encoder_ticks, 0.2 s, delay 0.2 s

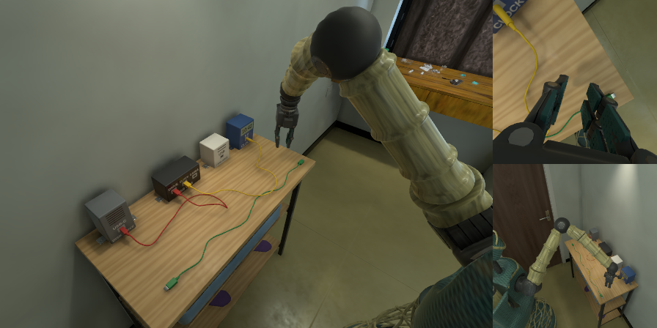R joints 137 14 -74 111 49 -55 -4, 347 -776 896, 0 1 -100, -98 18 0, 32. Torso joints 485. Base. Camera 668 58 1511, -15 -74 -65, -99 16 5
3603,2203,1206,3310,2604,1426,2008,32,485,0,0,2048

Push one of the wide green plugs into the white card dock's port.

3584,2186,1177,3371,2651,1424,2127,32,485,0,0,2048
